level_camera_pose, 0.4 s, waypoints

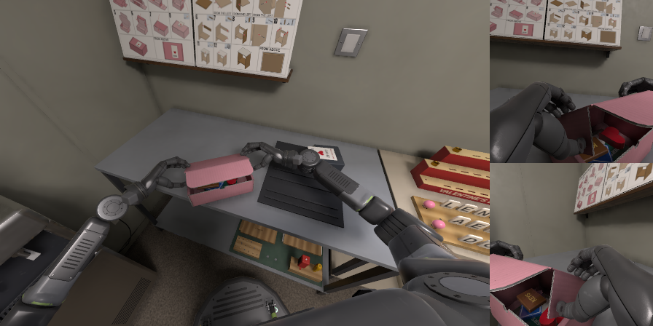R 13 456 440, -84 53 -13, -43 -49 76, 51, tips 14 14 125, 21 79 125, 4 80 125, -12 79 122, -28 81 109. L -207 455 371, 76 54 36, 6 49 -87, 49, tips 14 -14 124, 21 -77 125, 4 -80 125, -13 -79 121, -27 -82 109. Base. Head -12 44. Camera 1381, 1 73 68, 100 -1 0
R503614360416553487457451576051t500500500i500500500m500500500r500500500l500500500 L448614343576554536506549413049t500500500i500500500m500500500r500500500l500500500 B500500500 E500500

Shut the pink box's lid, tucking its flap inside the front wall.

R505617357426564481452468581040t501509499i499496500m500499500r500498499l500495500 L449617340572565525505531405047t502499500i500499500m500502500
